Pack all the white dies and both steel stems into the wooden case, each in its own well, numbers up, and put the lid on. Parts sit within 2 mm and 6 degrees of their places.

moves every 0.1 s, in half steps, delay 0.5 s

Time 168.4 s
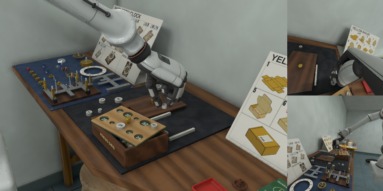C527 R513608458499598517599499511001t521550677i522583678m509563596r486559585l470557577e397498406

R415486461500462502500
R413492460500462502500
R427508468501470504500
R447522478501476506500
R470526487501482504500
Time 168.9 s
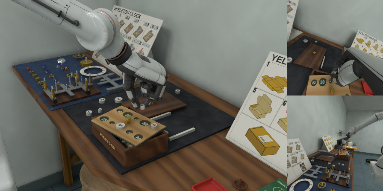C527 R495604450494598517592499538001t521550677i522583678m509563596r486559585l470557577e382496400

R489522495501490504500
R500512500
hold
hold
hold
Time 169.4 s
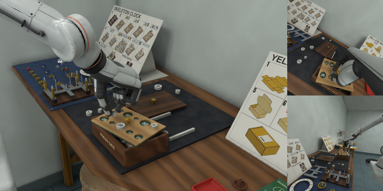C527 R476606441490599514578499562001t521550677i522583678m509563596r486559585l470557577e368497398

hold
R498506500
R498512500
R498514500t502505499i501496499
R500510500
hold
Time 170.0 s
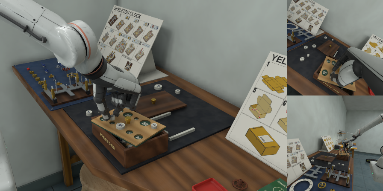C527 R475608441488598514577500564001t521550677i522583678m509563596r486559585l470557577e371496399

R498502498
R498500498
hold
hold
hold
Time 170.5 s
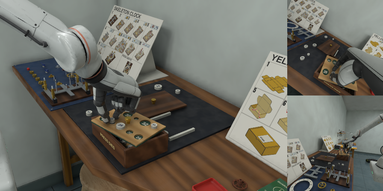C527 R475611441488598514577500564001t522550677i523583678m509563596r486559585l470557577e372496399

R500500500t500502499i500498499
Rt499500500i500499500
Rt500499500i500501500
Rt500499500i500502500
Rt501498500i500503500
Rt500497500i499503500
Rt500496500i499504500m500500502r500499502l500500502
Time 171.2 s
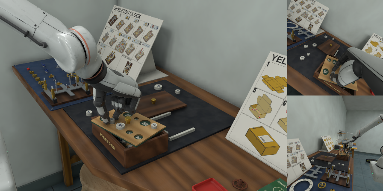C527 R475611441488598514577500564002t522550677i523583678m509563596r486559585l470557577e372496399

Rm500499505r500500503l500498503
Rm500499507r500500503l500499505
Rm500499505r500500503l501499504
Rm500500503r500500503
Rm499501503r500500503l501500502
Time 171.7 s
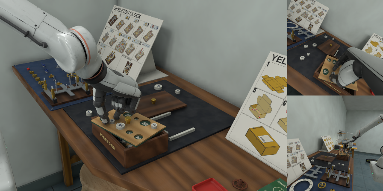C527 R475611441488598514577500564006t522546677i523586678m509562596r486559585l470557577e372496399

R497492505r500500503l500500502
R495482513500498500500r500499502
R490480535500492500500m500500501r500499502
R482488564500484500500
R476500583500478500500
